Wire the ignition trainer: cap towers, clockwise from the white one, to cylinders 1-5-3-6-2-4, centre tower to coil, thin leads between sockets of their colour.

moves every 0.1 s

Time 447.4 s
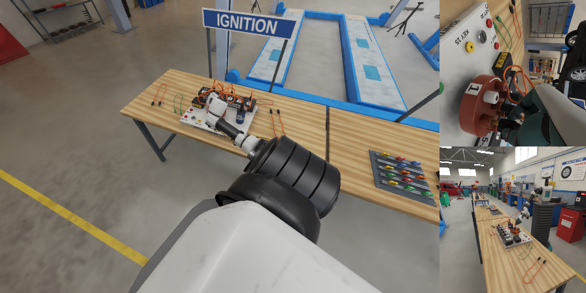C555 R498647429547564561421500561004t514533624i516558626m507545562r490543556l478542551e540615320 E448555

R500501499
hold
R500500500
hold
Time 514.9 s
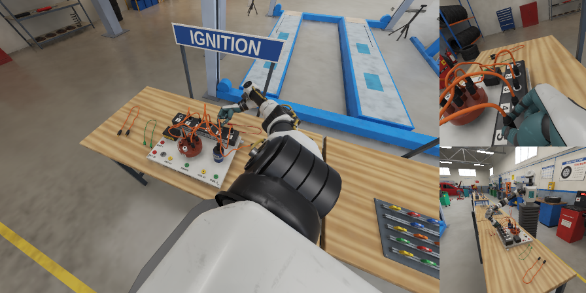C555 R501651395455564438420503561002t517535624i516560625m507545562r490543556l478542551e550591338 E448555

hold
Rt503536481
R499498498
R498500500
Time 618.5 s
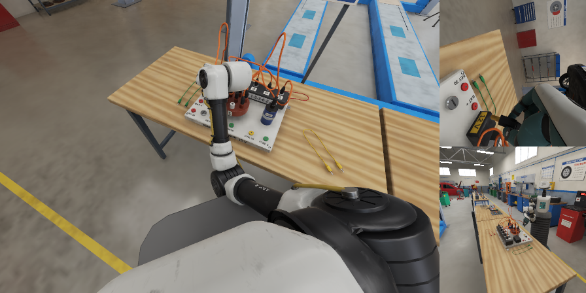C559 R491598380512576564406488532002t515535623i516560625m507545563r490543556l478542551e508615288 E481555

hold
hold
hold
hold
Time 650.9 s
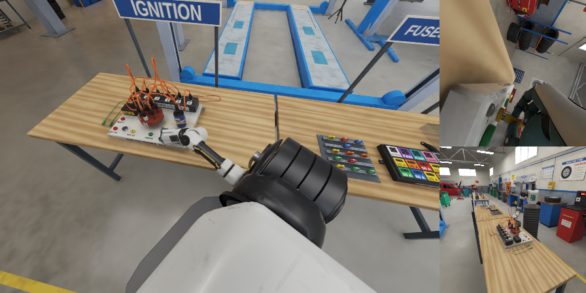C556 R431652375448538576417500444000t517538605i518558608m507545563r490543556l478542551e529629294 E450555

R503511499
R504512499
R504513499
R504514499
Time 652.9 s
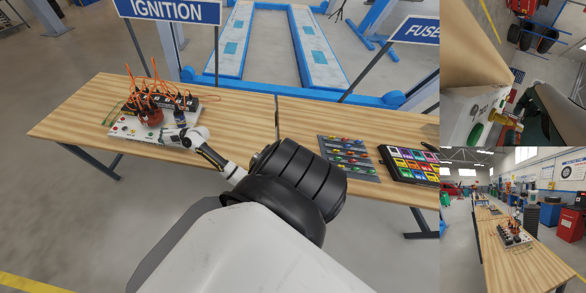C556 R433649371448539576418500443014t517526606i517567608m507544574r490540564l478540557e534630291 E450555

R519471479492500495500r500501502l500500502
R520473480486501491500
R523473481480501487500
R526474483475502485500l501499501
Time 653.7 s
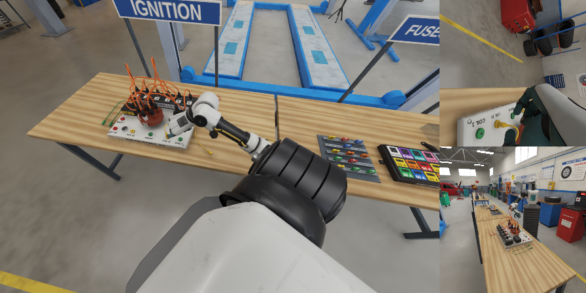C556 R456630357472586542416499446014t517527606i517567608m507543574r490541566l479539560e555611317 E450555

R538491504474502484500
R537492505477501486500
R531493505483501489500
R524495504489501493500
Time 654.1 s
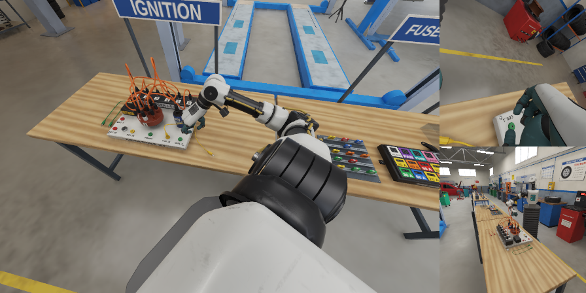C556 R474627357495600508414500448014t517527606i517567608m507543574r490541566l479539560e564590331 E450555

R514497502494500496500
hold
hold
hold
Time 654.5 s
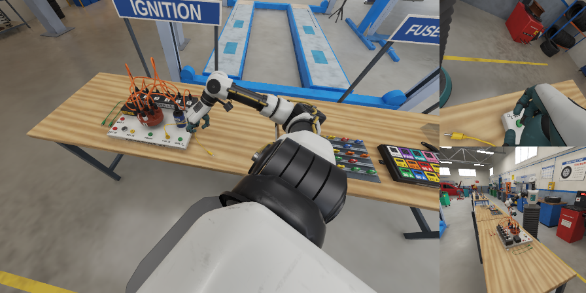C556 R478627358498600502414500448014t517527606i517567608m507543574r490541566l479539560e566585332 E450555

hold
hold
R509503498497500498500
R519509496493499496500
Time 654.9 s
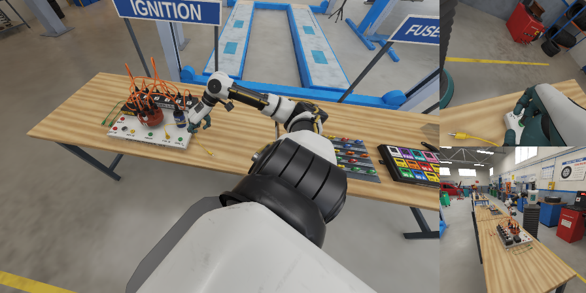C556 R479627357499600501414500448014t517527606i517567608m507543574r490541566l479539560e567584333 E450555

R529515495490498493500
R535518493487498491500
R542521492485497489500
R546523492484497489500
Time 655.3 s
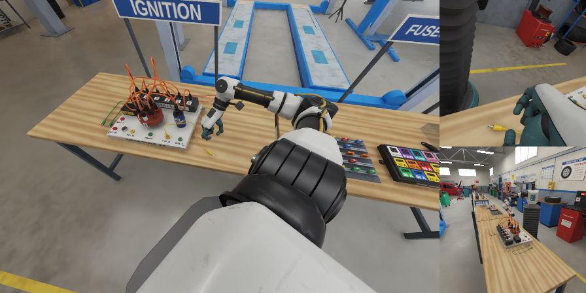C556 R497637354514597480416501445014t517527606i517567608m507543574r490541566l479539560e571578333 E450555

R544523492485497489500
R539520493486497490500
R531516493489498492500
R523511494492499494500
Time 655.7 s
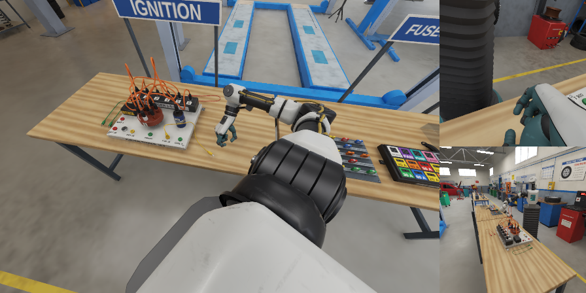C556 R512644351526590464418500443014t517527606i517567608m507543574r490541566l479539560e571582330 E450555

R513505497496499496500
hold
R499499499
hold
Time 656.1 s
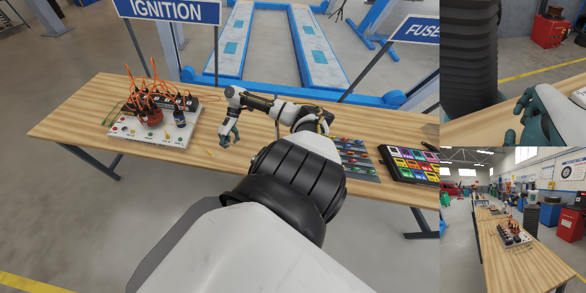C556 R515646351529588461419501442014t517527606i517567608m507543574r490541566l479539560e571584330 E450555

B500500501
B501499510
B503497527
B505496545
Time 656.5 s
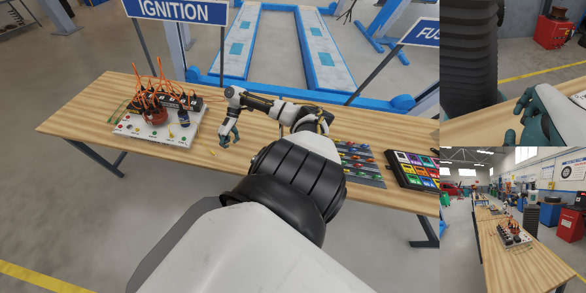C556 R515646351529588461419501442014t517527606i517567608m507543574r490541566l479539560e572584329 E450555

B507495557
B507494561
B507494557
B505496546
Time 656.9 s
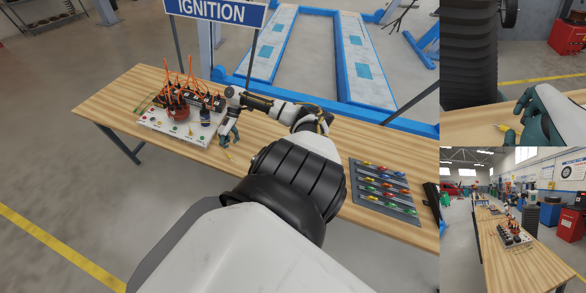C556 R515646350529587461419501442014t517527606i517567608m507543574r490541566l479539560e573584327 E450555

B503498528
hold
hold
hold
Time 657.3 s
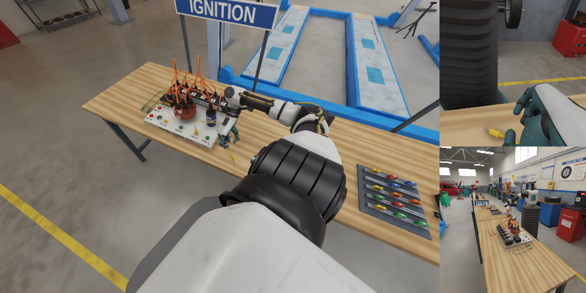C556 R515646350529588461419501442014t517527606i517567608m507543574r490541566l479539560e571584329 E450555

hold
hold
hold
hold
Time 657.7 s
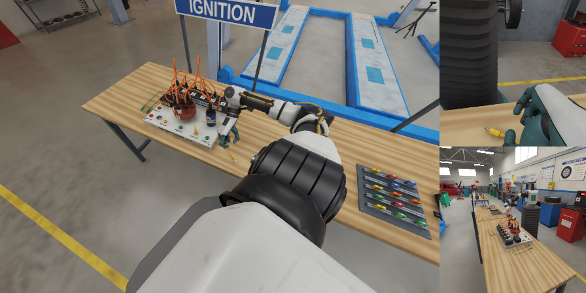C556 R515646351529588461419501442014t517527606i517567608m507543574r490541566l479539560e571584329 E450555

hold
R501506496500501501500
R502514494501502501500
R503518494501502501500
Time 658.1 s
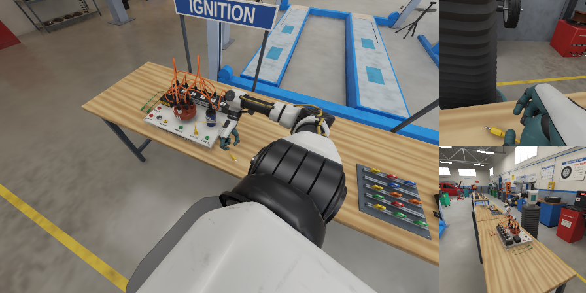C556 R516650349527588461418501443014t517527606i517567608m507543574r490541566l479539560e572585329 E450555

R503517495
R502515495500501501500
R501512496
R500506497500500500500
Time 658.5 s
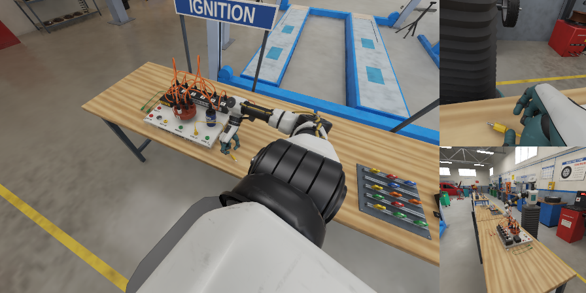C556 R517657348526588461417500444014t517527606i517567608m507543574r490541566l479539560e571589326 E450555

R500501499
hold
hold
R501505497
R503512494
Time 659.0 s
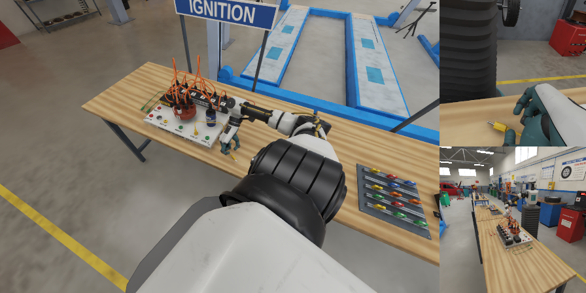C556 R517658348526588461417500444014t517527606i517567608m507543574r490541566l479539560e571591325 E450555

R504515493
R504514494
R502512494
R502510495
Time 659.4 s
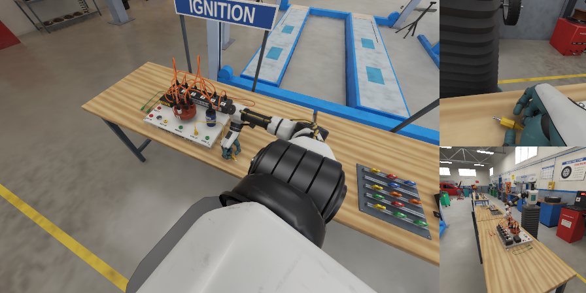C556 R519664346526588461417500444014t517527606i517567608m507543574r490541566l479539560e571595322 E450555

R501507496
R501504497
R500501499
hold
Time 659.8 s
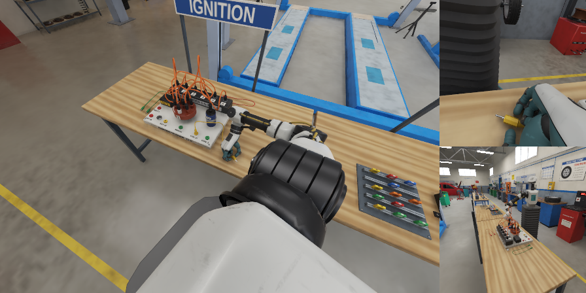C556 R519667345526588461417500444014t517527606i517567607m507543574r490541566l479539560e570596321 E450555

hold
Rt500504500i500495500
hold
hold
R499499499t500503500i501495500
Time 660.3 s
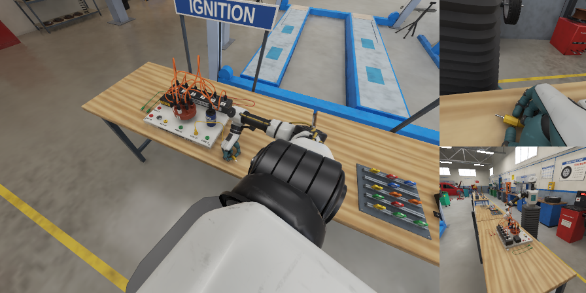C556 R520667345526588461417500444008t518530606i518563607m507543574r490541566l479539560e570596321 E450555

hold
Rt500498501i501496501
Rt499496500i500495500
Ri500495500
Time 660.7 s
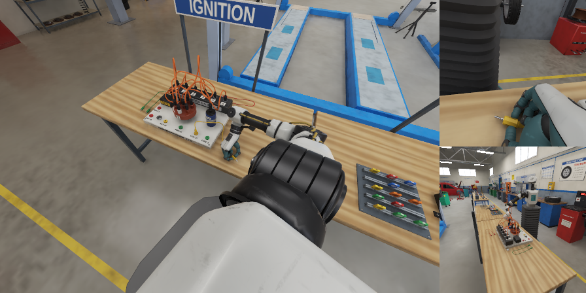C556 R519667344526588461417500444006t518530606i519558608m507543574r490541566l479539560e570597321 E450555

Ri500495500
Rt500499501i501495500
Ri500495500
Rt501504499i501497498m499500499r500500499l500500499
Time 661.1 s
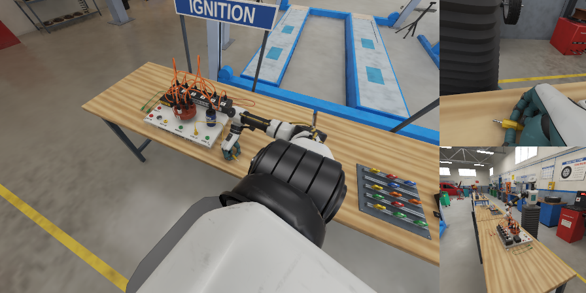C556 R519667344526588461417500444006t517528606i519554608m507543574r490541566l479539560e570597321 E450555

Rt501509497i502494495m500500497r500500497l500500497
Rt501513494i502491492
Rt500506497i501493495m500500497r500500497l501500497
Rt499500498i499494496m500500497r500500497l501501497
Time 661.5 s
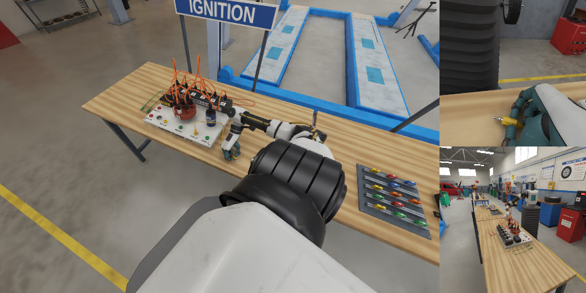C556 R519667344526588461417500444002t519533606i521555608m507543571r490540563l479539557e570597321 E450555

Rt499499499m500500497
Rm500500497r500500497l500500498
Rt499501499m500500497r500500497l500500498
hold
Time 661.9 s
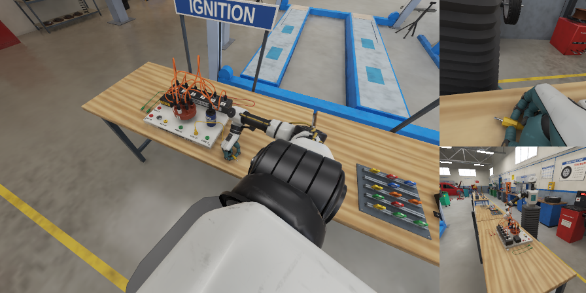C556 R519667344526588461417500444003t518531606i519554607m507543567r491540560l479540554e570597321 E450555

Ri501495498m500500497r499501497l500501498
hold
hold
Rt500502499m500501498r500501499l500501499
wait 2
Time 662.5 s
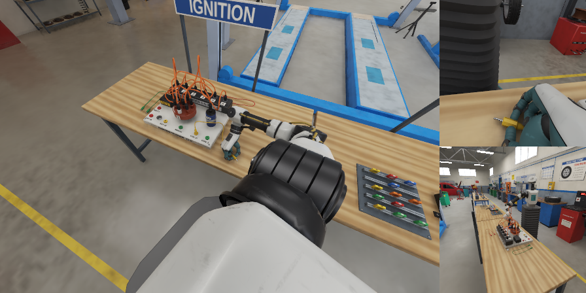C556 R519667344526588461417500444003t518531606i519554608m507544563r490542557l478541551e570597321 E450555

R499492499t499503498i501495497m500501499r500501499
R499485499i501494497
R498479500r500501499
R493475501
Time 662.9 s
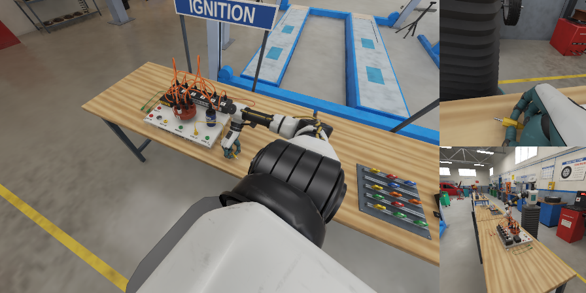C556 R519661345526588461417500444004t517531606i519554608m507545562r490543556l478541551e573591323 E450555

R483470505504501501500t500502498i501494496
R474467508508502503500
R465465510513504505500
R458466511517505506500t500503498i501493496
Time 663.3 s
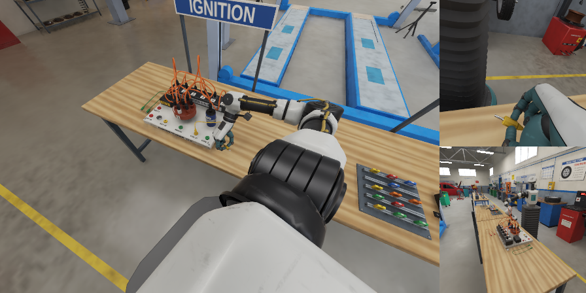C556 R509649348522593471415503447003t518531606i519554608m507545562r490543556l478541551e575579329 E450555

R455469512521506507500t500504498i502492496
R453472514524506509500t500506497i502491495
R454477514524506509500t500507496i502490494
R455482514524506509500t500508495i501488492
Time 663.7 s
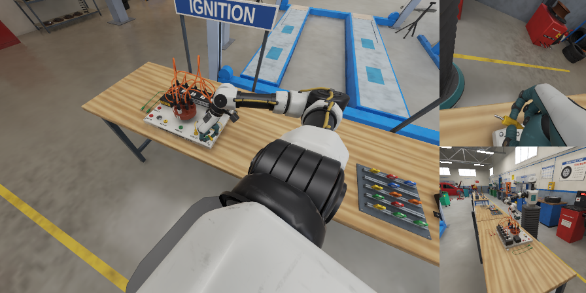C556 R487637356508600505410510457002t518533606i521555608m507545562r490543556l478541551e575572333 E450555

R457486514523506509500t500508495i501486491
R460489514522506509500
R462493515522506508500i502487491
R463495514521506507500
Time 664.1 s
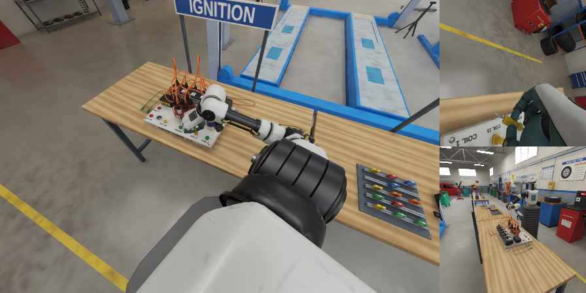C556 R470633363498593536406510468002t517534606i519555608m507545562r490543556l478541551e563601322 E450555

R463497515521506507500
R462498517522506507500
R460500520523506507500
R457501525524507507500
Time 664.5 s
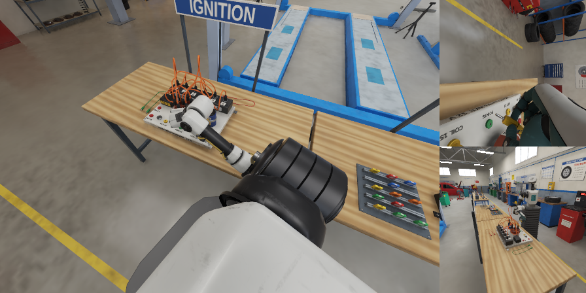C556 R454632373492577563402506480002t517534606i519555608m507545562r490543556l478541551e536624305 E450555

R456503529524507507500
R456504532523506507500
R458506535521505506500
R459508538517504504500
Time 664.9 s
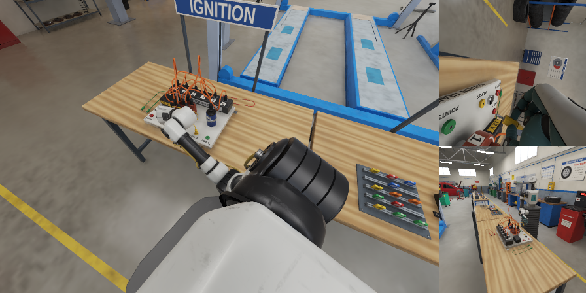C556 R436633389492554584401501490002t517534606i519555608m507545562r490543556l478541551e514628294 E450555

R462510537512502503500
R466513533
R474517525502500500500
R485521514
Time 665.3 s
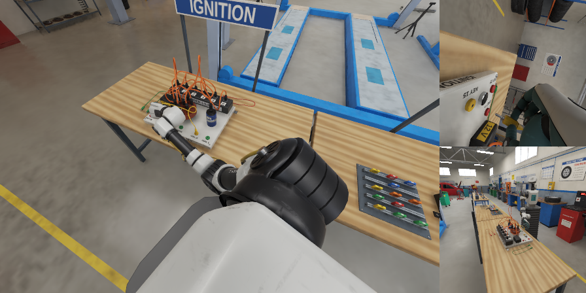C556 R424639402492547588400500491002t518534606i519555608m507545562r490543556l478541551e500622301 E450555

R493522504
R498519500t500506495i502488492
R499511499t500501497i502492495
R500505499t499500498i501493496
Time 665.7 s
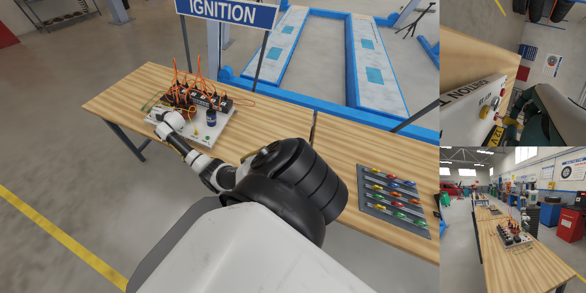C556 R422646403492547588400500491002t518533606i521555608m507545562r490543556l478541551e498621301 E450555

hold
hold
hold
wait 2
R501497498
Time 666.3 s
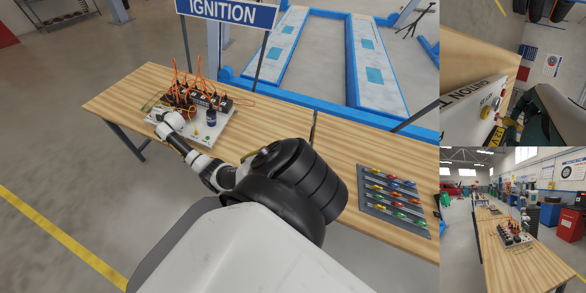C556 R422646403492547588400500491003t517532605i519555608m507545562r490543556l478541551e498621301 E450555

hold
hold
R500499499
hold
hold
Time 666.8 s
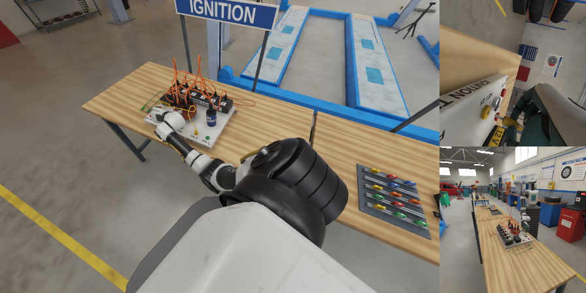C556 R423646403492547588400500491003t517532605i519555608m507545562r490543556l478541551e499622301 E450555

R499502499
R497507499
R497507499
R499504499
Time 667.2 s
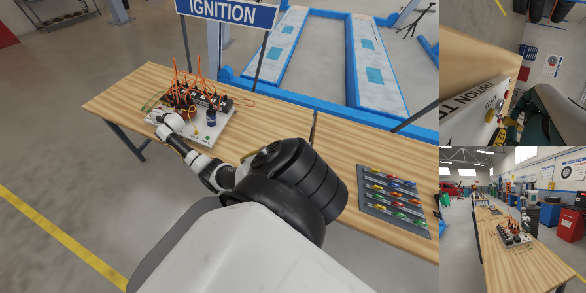C556 R422649403492547588400500491003t517532605i519555608m507545562r490543556l478541551e498621301 E450555

R500502499
R501502498
R500501498
R500502499
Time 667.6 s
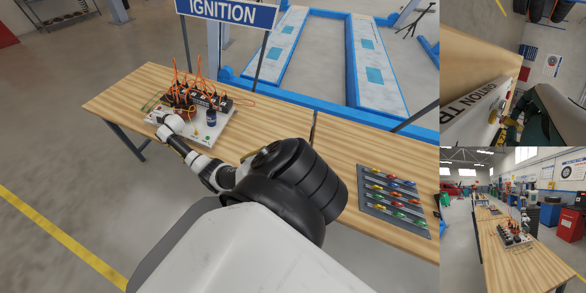C556 R422650403492547588400500491003t517532605i519555608m507545562r490543556l478541551e498621301 E450555

hold
hold
hold
R500499499
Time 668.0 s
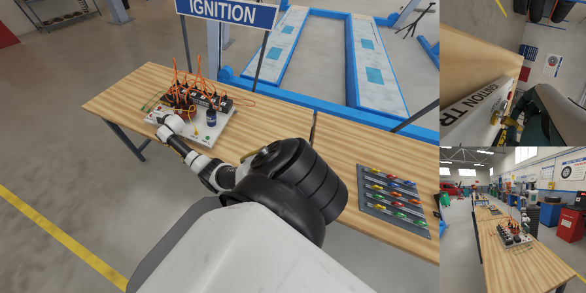C556 R422651403492547588400500491003t517532605i519555608m507545562r490543556l478541551e498621302 E450555

R500500499
R500500499
hold
hold
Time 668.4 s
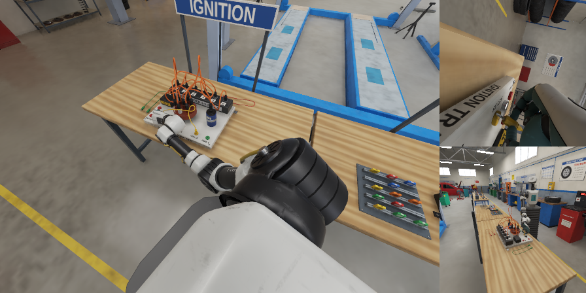C556 R422651403492547588400500491003t517532605i519555608m507545562r490543556l478541551e498621302 E450555

hold
hold
hold
R502500498
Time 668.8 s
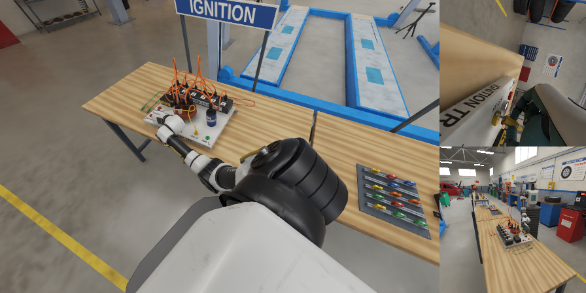C556 R422651403492547588400500491003t517532605i519555608m507545562r490543556l478541551e498621302 E450555

R503501498t501506498i502490494m500500501r500500501
R503503498t502511495i503485490
R502503499t501512494i503484489
R501504499t502516492i505480487r499500499
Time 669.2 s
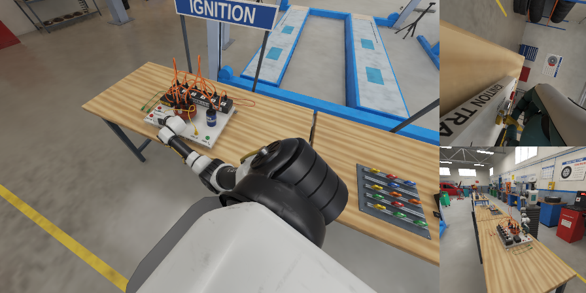C556 R423653403492547588400500491002t518534605i519555608m507545563r490543557l478541551e498622301 E450555

R502505498t502518489i505477483
R502506498t503521486i506474479
R502508498t504524483i507472475
Rt505527481i508470472
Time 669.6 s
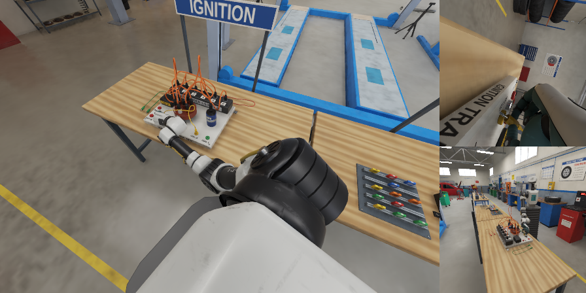C556 R423654404492547588400500491000t516535605i519555609m507545563r489542556l478541551e498622302 E450555

Rt506529478i509468468
Rt506528478
hold
Rt506526483i508469472
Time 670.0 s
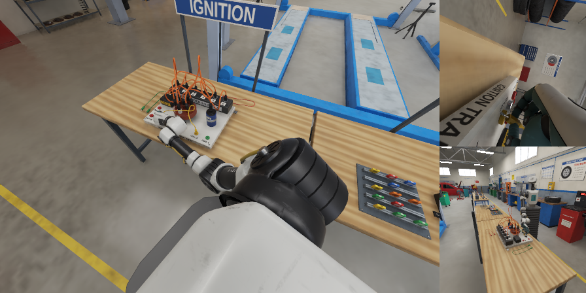C556 R423654403492547588400500491000t515537604i518557608m507545563r489542556l478541551e498622302 E450555

R501502498t503512493i504482490
R500498498t500499501i500499501
R500496499t501497500i500502500
R500495500t500495500i499504499
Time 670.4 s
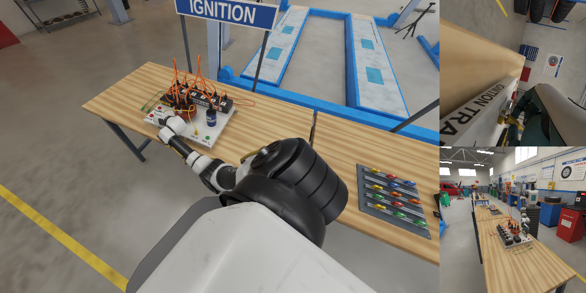C556 R423653403492548588400500491003t516534605i518559609m507545563r489542556l478541551e499622301 E450555

R500493500t501491500i499509498m500499504r500498502l500499502
R500490499t501490501i499509498m500498507r500498506l500498505
R499489499t501496501i499506499m500498508r500500505l500499504
R499489499t501501501i500501500m500500506r500500503
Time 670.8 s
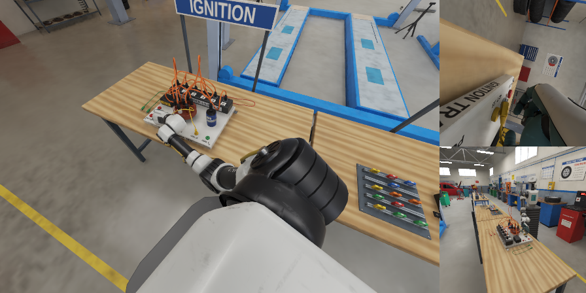C556 R423650403492547588400500491015t517526606i517568607m507543571r490541561l478540555e499622302 E450555

R500492499m500500504r500500502l501499503
R500495499i500498500
Ri500499500m500500502r500500502l501499503
Rr500500502
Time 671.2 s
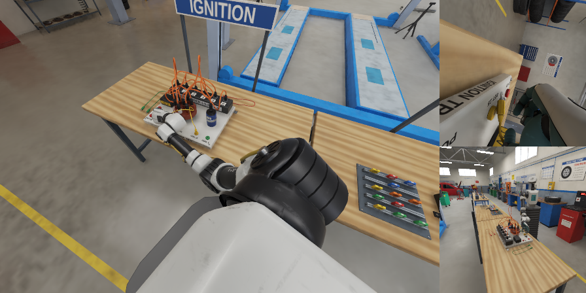C556 R423649403492547588400500491012t517528607i517566607m507543574r490541563l478539558e499621302 E450555

Rt500501500i500498500r500499503l500500502
Rt500504500i500495500
hold
Rt500504500i500495500
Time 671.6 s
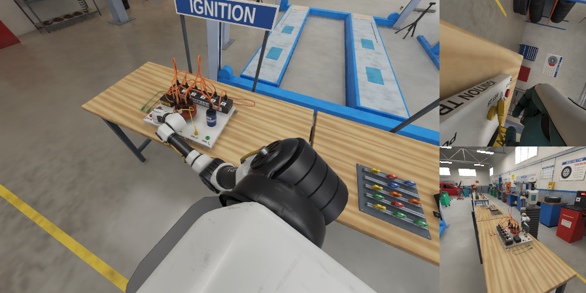C556 R423649403492547588400500491007t517531607i518562608m507543574r490540566l478539560e499621302 E450555

Ri500495500
Rt500502500i500495500
Rt500497500i500495500
Ri500495500
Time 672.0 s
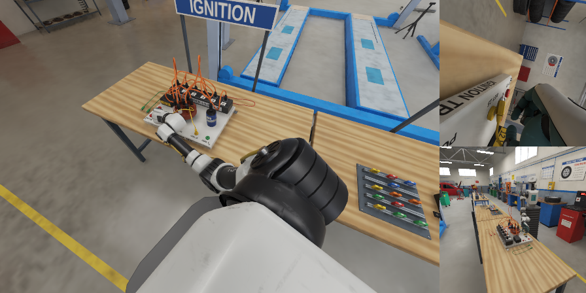C556 R423649403492547588400500491003t517532607i518556608m507543574r490540566l478539560e499621302 E450555

Ri500495500
Ri501495500
Ri501495499
Ri501495499
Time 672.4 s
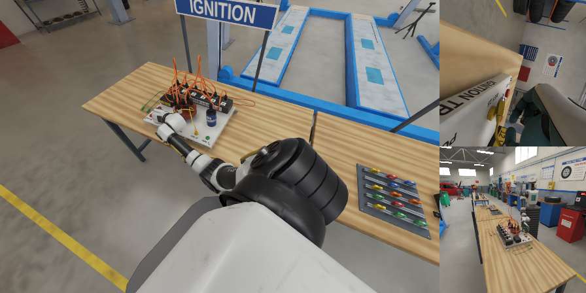C556 R423649403492547588400500491002t517530607i520551608m507543574r490540566l478539560e499621302 E450555

Rt500503499i500498499
Rt500501500i500499500
Rt500505500i500499499
Rt500505500
hold
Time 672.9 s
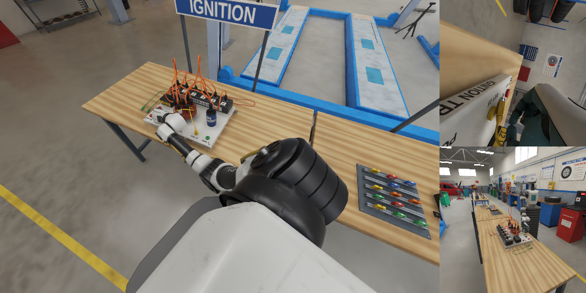C556 R423649403492547588400500491000t517534607i520548607m507543574r490540566l478539560e499621302 E450555

Rt500505500i499502501
Rt500505500
Rt501505500i500502501
Rt501506499
